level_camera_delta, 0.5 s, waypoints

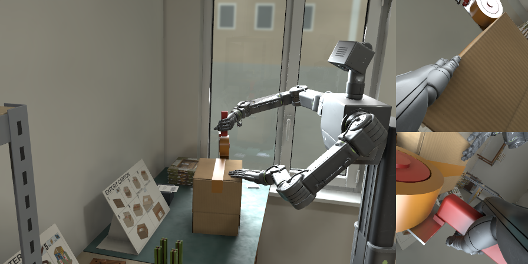R 104 498 1879, -95 30 -8, 14 18 -97, 0, tips 19 25 106, 17 32 95, 8 21 81, -1 18 73, -11 23 71. L 223 699 1611, -40 87 28, 71 49 -51, 25, tips 47 -87 62, 23 -120 79, 3 -130 84, -15 -122 81, -34 -103 71. Base. Camera 1714, 1 26 96, 100 -2 0

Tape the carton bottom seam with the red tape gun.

R490471493499508505500t489517496i499495496m503497491r502498495l504496493 L500504500499501498497t499500500i500501503m502505505r502503505l501503503 B500500500
